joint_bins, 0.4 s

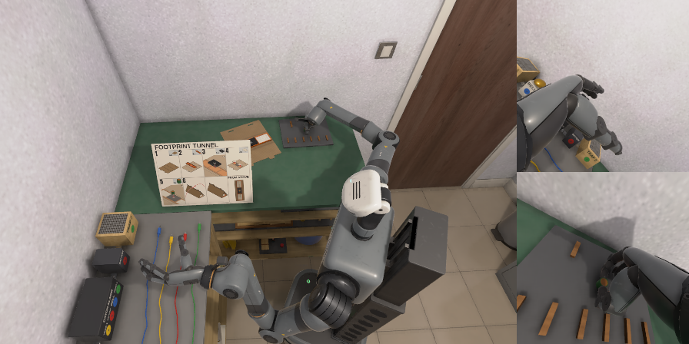R joints -30 82 30 84 -124 68 -116, 414 -688 866, 8 4 -100, 24 -97 -2, 5, tips 17 30 107, 25 59 109, 6 44 67, -13 40 59. L joints 22 16 7 138 -6 -69 104, 559 304 1225, 90 -44 5, -43 -90 -5, 96, tips 17 13 122, 29 -106 123, 6 -107 125, -18 -107 121. Torso joints 571. Base. Camera 161 502 2026, 26 -56 -79, -92 -40 -2

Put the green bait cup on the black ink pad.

133 133 138 132 140 133 122 0 128 128 128 128 128 128 128 128 126 128 128 127 129 128 128 127 128 128 128 255 128 128 128 128 128 128 128 128 128 128 128 128 127 128 128 128
